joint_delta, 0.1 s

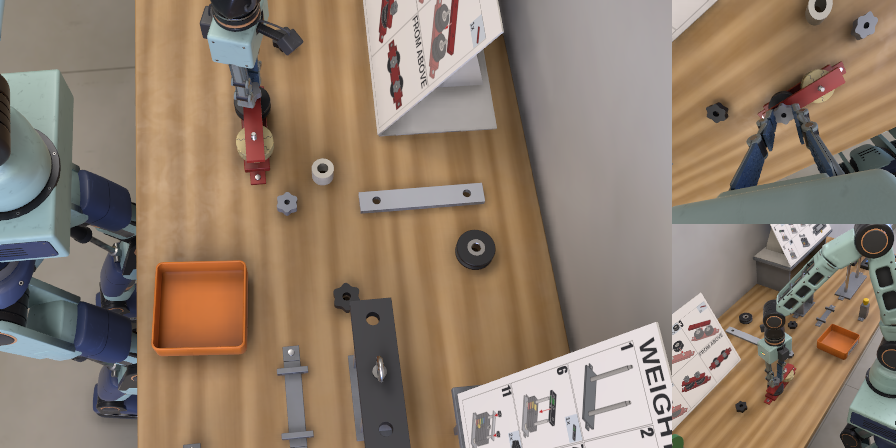R joints -4 16 21 127 -9 39 48, 373 140 74, 0 0 -100, -30 -95 0, 29. Torso joints 374. Base. Camera 426 -569 1183, 5 39 -92, 100 -10 1

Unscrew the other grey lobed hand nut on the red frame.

R556508566497465506271490 B500500500
